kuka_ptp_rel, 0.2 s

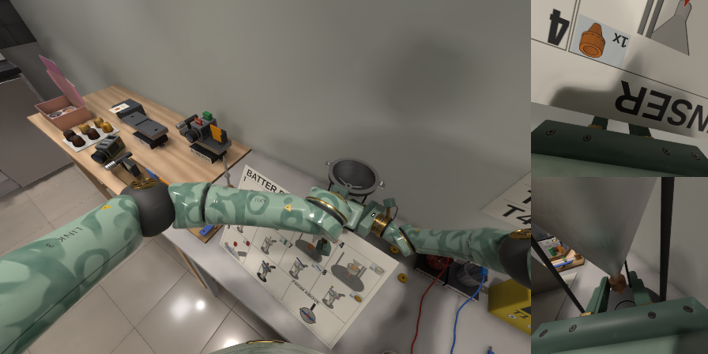R joints 55 39 -118 52 -98 -60 32, 541 -265 935, 74 65 -17, 66 -75 1, 34. L joints 66 -4 -93 91 41 -80 -85, 433 -191 1092, 62 -44 -65, 56 83 -3, 28. Torso joints 499. Base. Head 0 47. Camera 105 0 1536, 68 0 -73, -1 -100 0

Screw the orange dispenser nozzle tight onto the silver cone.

R: PTP_REL {A1 -5.62, A2 2.49, A3 10.39, A4 13.16, A5 24.66, A6 5.39, A7 -30.62}
R: GRIP(40.3)
L: PTP_REL {A1 0.00, A2 0.09, A3 0.00, A4 -0.02, A5 -0.03, A6 0.15, A7 -0.07}
